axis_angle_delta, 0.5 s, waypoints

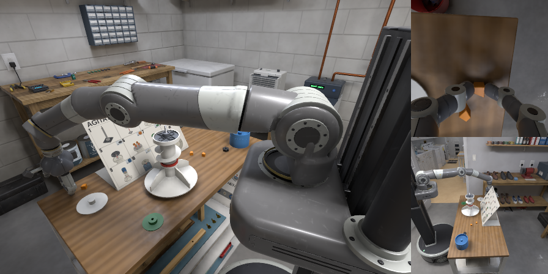R 841 28 26, 8 -3 -100, 94 -33 8, 13, tips 0 -19 176, 30 125 157, 0 17 179, -30 125 157. Base. Camera 104 422 605, 31 -81 -49, -94 -35 -1

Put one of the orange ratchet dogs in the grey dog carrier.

position: 0.0 -0.1 3.6; rotation: -0.41 -0.89 0.19 0.1; gripper: 0.0; thumb: 0.0 1.2 -0.5; index: 0.0 -1.3 1.1; middle: 0.0 -1.7 -0.8; ring: 0.0 -1.3 1.1
base: 0.0 0.0 0.0
